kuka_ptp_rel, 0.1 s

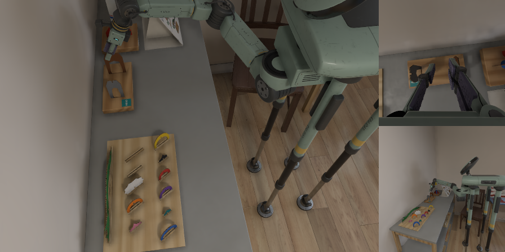R joints 70 101 -74 83 -91 81 22, 833 -273 195, 48 -5 -88, -12 -99 -1, 30. Torso joints 604. Base. Camera 596 688 1065, -4 -55 -84, -99 11 -2

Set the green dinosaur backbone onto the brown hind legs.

PTP_REL {A1 -2.18, A2 1.21, A3 -0.35, A4 0.92, A5 -0.33, A6 1.97, A7 6.25}
